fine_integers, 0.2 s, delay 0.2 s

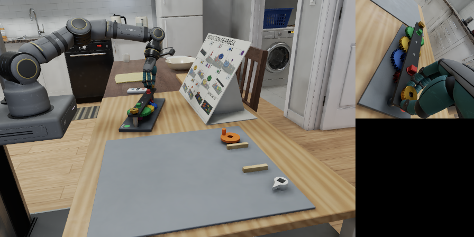R 506 116 79, 1 0 -100, -55 -83 0, 20, tips 12 22 104, 20 55 106, 4 55 105. Base. Camera 443 -945 363, 15 91 -39, 98 -18 -4
50623,11633,7917,-30069,9066,-99,2008,1223,2225,10430,1984,5456,10554,442,5529,10516,0,0,0

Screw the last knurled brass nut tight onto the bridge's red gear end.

50617,11703,8057,-29593,10578,2,489,1476,4117,9867,1791,4287,10173,456,4721,10209,1,27,0
